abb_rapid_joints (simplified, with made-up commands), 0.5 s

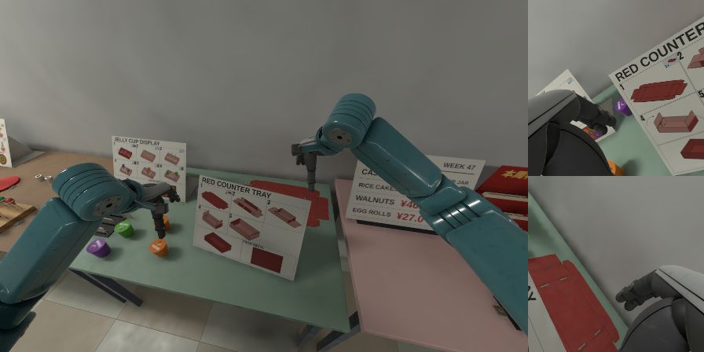R joints 67 33 -47 114 43 -105 54, 499 -161 1175, 0 0 -100, 100 0 0, 96, tips 15 -12 123, 21 106 124, 4 106 125. L joints 37 38 -27 130 33 -104 44, 444 222 1103, 0 0 -100, -100 0 0, 96, tips 15 12 123, 21 -106 124, 4 -106 125. Torso joints 423. Base. Camera 120 -7 1490, 77 -7 -64, -9 -100 0
T_ROB_R: MoveAbsJ [66.6,33.4,-47.3,114.3,43.4,-104.6,54.5], v10, fine, tool0;
T_ROB_R: g_MoveTo 96.0;
T_ROB_R: Set_thumb [15.0,-12.0,123.1];
T_ROB_R: Set_index [21.2,105.6,124.3];
T_ROB_R: Set_middle [4.0,106.3,125.3];
T_ROB_L: MoveAbsJ [37.3,38.1,-27.3,129.5,32.7,-104.3,43.8], v10, fine, tool0;
T_ROB_L: g_MoveTo 96.0;
T_ROB_L: Set_thumb [15.2,12.0,123.1];
T_ROB_L: Set_index [21.2,-105.7,124.2];
T_ROB_L: Set_middle [4.1,-106.2,125.3];
Set_torso [423.3];
Set_base [0.0,0.0,0.0];

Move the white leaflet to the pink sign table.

T_ROB_R: MoveAbsJ [66.5,33.7,-47.2,114.6,43.5,-104.7,54.5], v150, fine, tool0;
T_ROB_L: MoveAbsJ [37.4,38.0,-27.4,129.8,32.6,-104.6,44.0], v200, fine, tool0;
Set_base [49.9,85.9,-3.9];
